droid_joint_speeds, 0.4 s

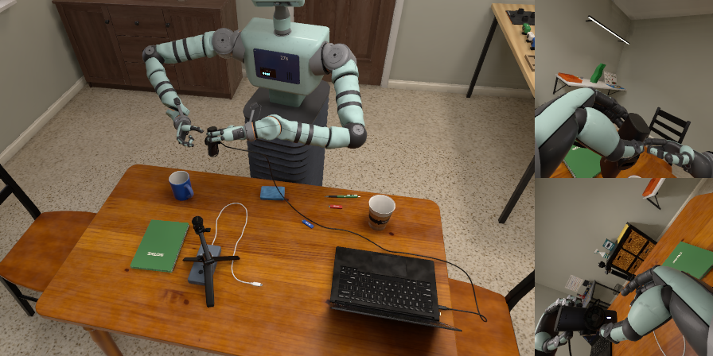R joints 48 79 -69 119 92 24 79, 486 -157 285, 18 97 16, 94 -12 -33, 33, tips 13 8 105, 13 70 105, 5 37 63. L joints 56 38 -49 108 50 -27 94, 494 -77 332, -10 -93 -34, -95 20 -25, 29, tips 12 -16 104, 18 -57 105, 3 -58 105. Torso joints 264. Base. Camera 1402 538 1151, -65 -30 -69, -39 92 -4

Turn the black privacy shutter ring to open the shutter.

[0.44, -0.06, -0.33, 0.15, 1.07, 0.08, -1.01, 0.74, 0.000, 0.021, -0.002, 0.000, -0.021, -0.002, 0.000, 0.000, -0.003, 0.00, 0.00, 0.00, 0.00, 0.00, 0.00, 0.00, 0.82, 0.000, 0.000, 0.000, 0.000, 0.000, 0.000, 0.000, 0.000, 0.000, 0.000, 0.000, 0.000, 0.000]
